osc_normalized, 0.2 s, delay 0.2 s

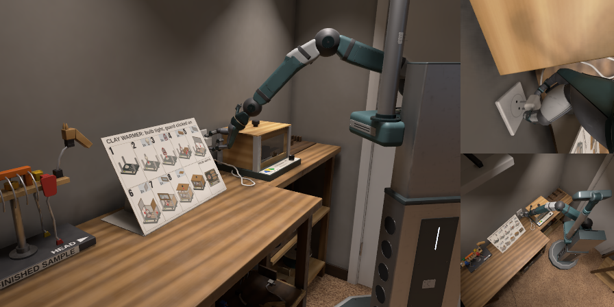R 309 714 138, 21 95 -22, 6 -24 -97, 27, tips 16 17 124, 15 74 126, 6 46 63. Base. Camera -1062 800 471, 96 -12 -27, -12 -99 0

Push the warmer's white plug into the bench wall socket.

[0.013, 0.008, -0.004, 0.008, 0.006, -0.007, 0.74, 0.000, 0.000, 0.000, 0.000, 0.000, 0.000, 0.000, 0.000, 0.000, 0.000, 0.000, 0.000]
